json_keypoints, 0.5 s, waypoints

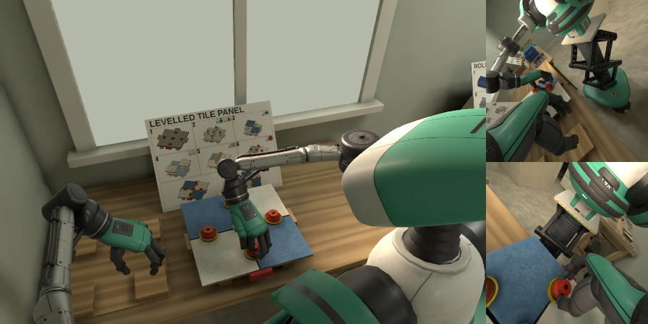R 395 58 87, 0 1 -100, -100 0 0, 37, tips 15 21 124, 24 72 125, 7 73 125, -10 41 66, -21 39 59. L 438 340 157, 1 1 -100, 44 90 1, 42, tips 15 -18 124, 24 -75 126, 6 -75 125, -10 -40 66, -21 -39 60. Base. Camera -77 410 798, 67 -45 -60, -56 -83 0
{"right": {"points": [394.6, 57.0, 207.1, 422.9, 58.0, 87.1, 366.2, 57.9, 87.1], "thumb": [14.8, 20.7, 124.0], "index": [23.8, 72.1, 125.2], "middle": [6.8, 72.6, 125.0], "ring": [-10.3, 40.7, 66.2], "little": [-21.0, 39.4, 59.4]}, "left": {"points": [437.2, 339.4, 276.5, 452.0, 367.9, 156.8, 424.7, 312.4, 156.2], "thumb": [15.1, -18.3, 124.2], "index": [23.8, -75.4, 125.6], "middle": [6.0, -74.9, 124.8], "ring": [-9.9, -40.0, 66.3], "little": [-21.0, -38.8, 59.6]}, "base": [0.0, 0.0, 0.000]}

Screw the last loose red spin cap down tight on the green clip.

{"right": {"points": [395.7, 57.2, 207.8, 421.3, 70.8, 88.0, 371.9, 43.1, 87.7], "thumb": [14.8, 20.3, 124.1], "middle": [6.9, 72.1, 124.9], "ring": [-10.3, 40.6, 66.3], "little": [-20.6, 39.5, 59.5]}, "left": {"points": [438.3, 339.5, 277.0, 452.0, 367.6, 157.1, 424.8, 312.6, 156.8], "thumb": [14.4, -18.3, 124.2], "index": [23.8, -75.3, 125.6], "ring": [-10.0, -40.7, 65.5], "little": [-20.7, -38.7, 59.6]}, "base": [-0.2, -0.2, 0.000]}
